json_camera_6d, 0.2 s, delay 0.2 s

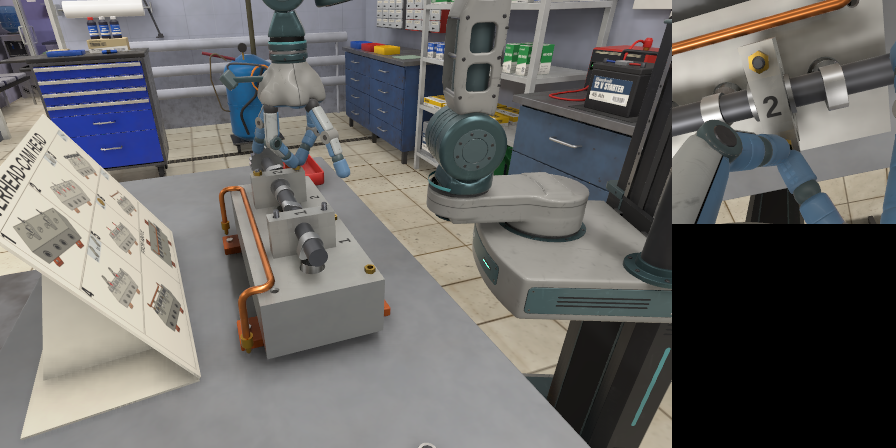R -69 -113 722, 3 88 47, 66 -37 65, 0, tips 0 -8 154, 104 0 153, 0 7 154, -106 0 151. Base. Camera 413, -3 -88 -47
{"arm": {"position": [-0.069, -0.113, 0.722], "rotation": [-0.750, -0.289, 0.594, 0.660, -0.367, 0.655], "gripper": 0.000, "thumb": [0.000, -0.008, 0.154], "index": [0.104, 0.000, 0.153], "middle": [0.000, 0.007, 0.154], "ring": [-0.106, 0.000, 0.151]}, "base": [0.000, 0.000, 0.000]}

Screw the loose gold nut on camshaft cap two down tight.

{"arm": {"position": [-0.070, -0.114, 0.721], "rotation": [-1.000, 0.027, 0.000, -0.013, -0.467, 0.884], "gripper": 0.023, "thumb": [0.000, -0.020, 0.157], "index": [0.123, 0.000, 0.139], "middle": [0.000, 0.021, 0.158], "ring": [-0.124, 0.000, 0.138]}, "base": [0.000, 0.000, 0.000]}
